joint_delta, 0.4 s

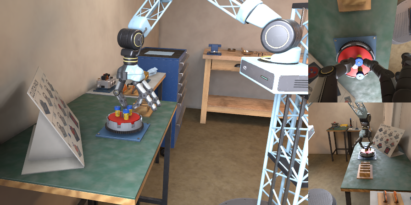R joints 41 57 55 111 117 -50 71, 678 -11 964, 0 0 -100, -93 37 0, 19, tips 0 -24 175, 30 118 162, 0 18 177, -30 119 162. Torso joints 631. Base. Camera 664 1191 1353, -7 -95 -30, -100 6 3

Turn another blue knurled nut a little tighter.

R481479472501523522653484t500526490i500487508m500462480r500488508 B500500500
